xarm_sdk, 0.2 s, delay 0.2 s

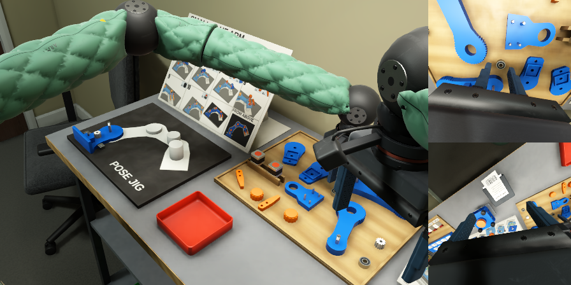R 526 -331 299, 0 0 -100, 32 95 0, 110. L 860 -125 47, 0 0 -100, 21 98 0, 36. Base. Camera 161 -435 663, 56 59 -58, 73 -68 1
right.set_servo_cartesian([525.8, -331.3, 298.9, -179.9, 0.0, 161.6])
right.set_gripper_position(850)
left.set_servo_cartesian([860.3, -124.8, 47.1, -179.8, 0.0, 168.1])
left.set_gripper_position(279)
base.move(0.0, 0.0, 0.0)

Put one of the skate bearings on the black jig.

right.set_servo_cartesian([525.7, -331.4, 298.9, -179.9, 0.0, 161.6])
left.set_servo_cartesian([859.6, -123.3, 46.5, -179.9, 0.0, 168.1])
